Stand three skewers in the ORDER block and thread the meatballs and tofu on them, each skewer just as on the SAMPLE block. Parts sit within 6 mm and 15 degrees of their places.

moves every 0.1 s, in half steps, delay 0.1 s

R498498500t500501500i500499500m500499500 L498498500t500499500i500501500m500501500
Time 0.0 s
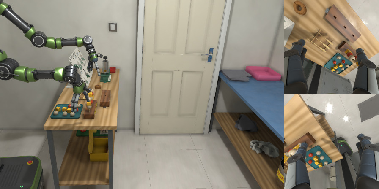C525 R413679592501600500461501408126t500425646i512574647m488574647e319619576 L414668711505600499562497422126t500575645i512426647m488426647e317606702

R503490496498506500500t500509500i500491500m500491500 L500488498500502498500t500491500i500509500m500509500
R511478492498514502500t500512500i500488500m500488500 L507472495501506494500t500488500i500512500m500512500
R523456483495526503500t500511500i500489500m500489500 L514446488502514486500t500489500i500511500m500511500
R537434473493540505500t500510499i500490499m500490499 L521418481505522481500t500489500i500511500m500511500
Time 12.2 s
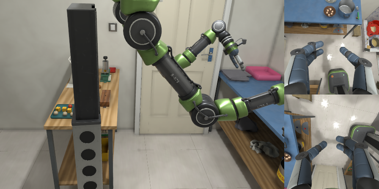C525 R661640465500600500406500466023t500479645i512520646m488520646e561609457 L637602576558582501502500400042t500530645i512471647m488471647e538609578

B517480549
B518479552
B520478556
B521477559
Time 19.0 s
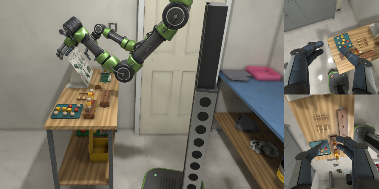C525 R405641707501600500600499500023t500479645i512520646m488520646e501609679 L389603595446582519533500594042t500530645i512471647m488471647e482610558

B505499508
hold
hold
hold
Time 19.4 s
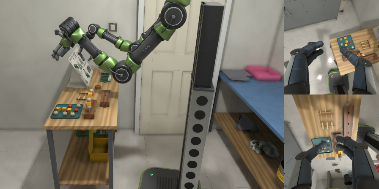C525 R401640703500600500600500502023t500479645i512520646m488520646e499609679 L388602591445582518531500595042t500530645i512471647m488471647e482610557

hold
hold
hold
hold
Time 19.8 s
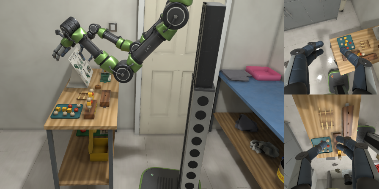C525 R401640703500600500600500502023t500479645i512520646m488520646e498609679 L388603591445582518531500595042t500530645i512471647m488471647e482609557

hold
hold
hold
hold
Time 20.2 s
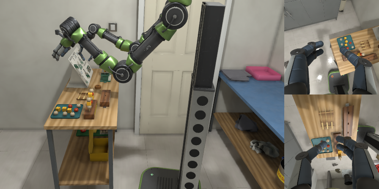C525 R402640703500600500600500502023t500479645i512520646m488520646e499609679 L388602591445582518531500595042t500530645i512471647m488471647e482609557

hold
hold
R502504498 L504504499
R504512499e498512502 L504512499e498514500
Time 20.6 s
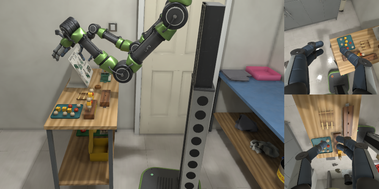C525 R401640703500600500600500502023t500479645i512520646m488520646e498609679 L388602591445582518531500595042t500530645i512471647m488471647e482609557

R504524499e496524501 L504524499e498526500
R504536499e496538501 L502536498e496538501
R502546500e496544501 L502546500e496546501
R502556500e498550500 L502558500e500552500
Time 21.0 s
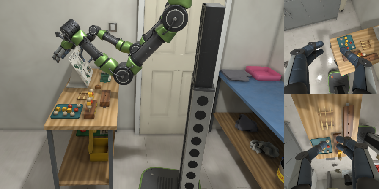C525 R401645703500600500600500502023t500479645i512520646m488520646e499614679 L388607591445582518531500595042t500530645i512471647m488471647e482615557

R502564500e498552500 L502564500e504556501
R502560498e498552500 L502560498e502554500
R502554498e498552500 L504554499e500552500
R502552498e496550501 L504552499e498552500
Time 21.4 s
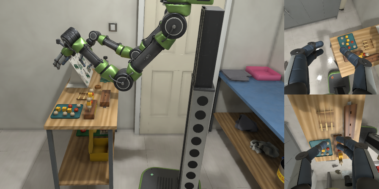C525 R401655703500600500600500502023t500479645i512520646m488520646e499623679 L388617591445582518531500595042t500530645i512471647m488471647e483624557

R502552498e496550501 L502552498e498552500
R502550498e496550501 L502552498e496552499
R502552498e496552501 L502552498e496552499
R502550500e496552501 L502550498e496552501
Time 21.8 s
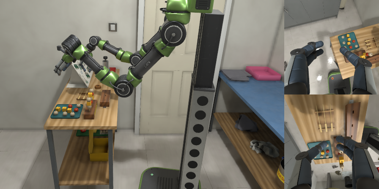C525 R401664703500600500600500502023t500479645i512520646m488520646e499632679 L388626591445582518531500595042t500530645i512471647m488471647e483633557

R502554500e496552501 L502552500e496552501
R502552500e496552501 L502552500e496552501
R502554498e496552501 L502554500e498554500
R502552498e496552501 L502552498e498552500
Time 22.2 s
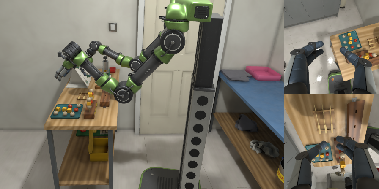C525 R401673703500600500600500502023t500479645i512520646m488520646e499641679 L388635591445582518531500595042t500530645i512471647m488471647e482642557

R502552498e496552499 L502554498e498552500
R502550498e496552501 L502552498e498552500
R502552498e496552501 L502552498e498552500
R502552500e496552501 L502552498e498552500
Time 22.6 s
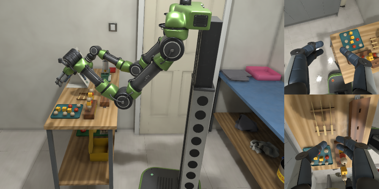C525 R401682703500600500600500502023t500479645i512520646m488520646e499650679 L388644591445582518531500595042t500530645i512471647m488471647e482651557

R502552500e496552501 L502552500e498552500
R502554500e498552502 L502554500e498554500
R502554498e498552500 L502554500e498554500
R502554498e498552500 L504554499e498554500
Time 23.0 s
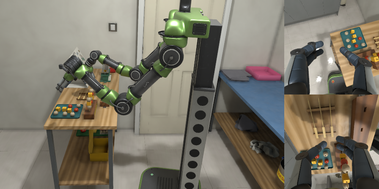C525 R401691703500600500600500502023t500479645i512520646m488520646e499659679 L388653591445582518531500595042t500530645i512471647m488471647e482660557

R502552498e496552499 L504552499e498552500
R502550498e496552501 L502552498e498552500
R502548500e496552501 L502550498e496552501
R502544500e494552501 L502544500e494550501
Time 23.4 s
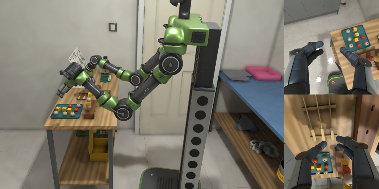C525 R401700703500600500600500502023t500479645i512520646m488520646e499668679 L388662591445582518531500595042t500530645i512471647m488471647e482669557

R502536500e494544501 L502536500e492544501
R502524498e496532501 L502524500e494530501
hold
hold
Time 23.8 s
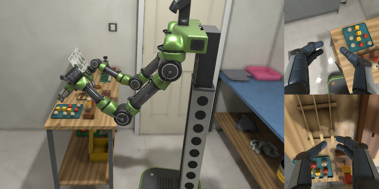C525 R401705703500600500600500502023t500479645i512520646m488520646e498674679 L388667591445582518531500595042t500530645i512471647m488471647e482675557

hold
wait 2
R502500500
hold
hold
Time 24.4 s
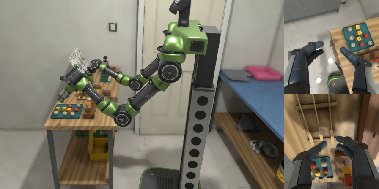C525 R401706703500600500600500502023t500479645i512520646m488520646e498675679 L388668591445582518531500595042t500530645i512471647m488471647e482675557

hold
R504510503
R503524507
R504540511
R506548513
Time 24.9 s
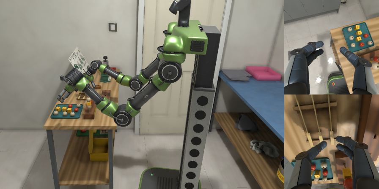C525 R402708704500600500600500502023t500479645i512520646m488520646e499675679 L388668591445582518531500595042t500530645i512471647m488471647e482675557

R506550511
R505546507
R504540503
R502530500
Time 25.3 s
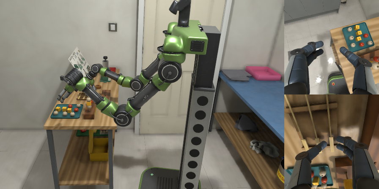C525 R402716706500600500600500502023t500479645i512520646m488520646e500676679 L388668591445582518531500595042t500530645i512471647m488471647e482675557

R502520498
hold
hold
hold
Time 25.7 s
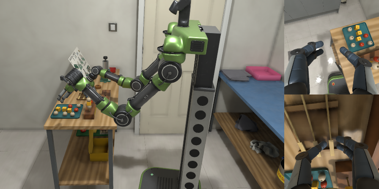C525 R402720706500600500600500502023t500479645i512520646m488520646e501677679 L388668591445582518531500595042t500530645i512471647m488471647e482675557

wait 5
R500498500
hold
hold
hold
R502496498500502502500t500503500i500496500m500496500
R500494498500504502500t500504500i500495500m500495500
Rt500504500
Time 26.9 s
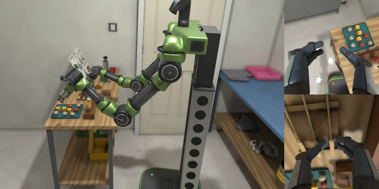C525 R402720706500600500600500502022t500480645i512519646m488519646e501677679 L388668591445582518531500595042t500530645i512471647m488471647e482675557

Rt500504500i500495500m500495500
R502496500t500504500i500495500m500495500
Rt500504500i500495500m500495500
Rt500504500i500495500m500495500
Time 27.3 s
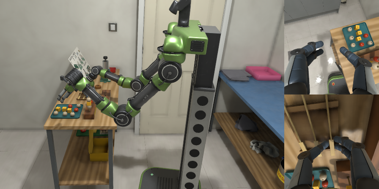C525 R402719706499600500600501500011t500485645i512513647m488513647e501677679 L388668591445582518531500595042t500530645i512471647m488471647e482675557

Rt500501500i500499500m500499500
Rt500504498i500497498m500497498
Rt500505498
R502490498t500506498i500495498m500495498
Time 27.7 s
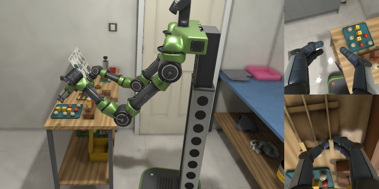C525 R402719706499600500600501500009t500486645i512512647m488512647e501677679 L388668591445582518531500595042t500530645i512471647m488471647e482675557

R504472499502498502500
R511458496505488505500
R521452493510474512500
R530458489515460519500
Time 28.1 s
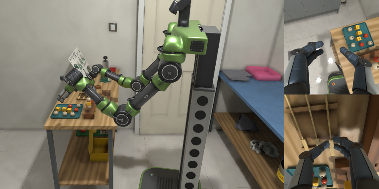C525 R403714705497600502600503506008t500486645i512511647m488512647e503678679 L388668591445582518531500595042t500530645i512471647m488471647e482675557

R538466488519452523500
R541472486522448526500
R543474484524446526500
R543476484526446528500
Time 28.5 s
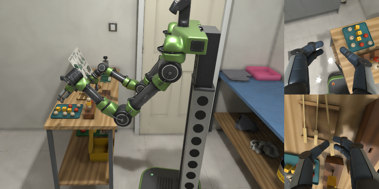C525 R409709704481598511593514535008t500486645i512511647m488512647e513685676 L388668591445582518531500595042t500530645i512471647m488471647e482675557

R543476484526448528500
R545478487526450530500
R545478485528450531500
R547478485529450533500
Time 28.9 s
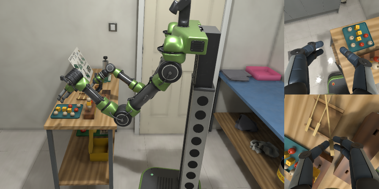C525 R415705701461590517575521562008t500486645i512511647m488512647e525690673 L388668591445582518531500595042t500530645i512471647m488471647e482675557

R547476485529452535500
R547476485529454537500
R547478485529456537500
R547480483530456539500
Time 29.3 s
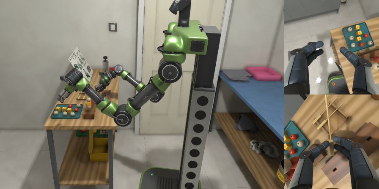C525 R421702699442579518554522581008t500486645i512511647m488512647e535693670 L388668591445582518531500595042t500530645i512471647m488471647e482675557

R549482481530458541500
R550484479529460545500
R548484479527462547500
R546488477527466549500
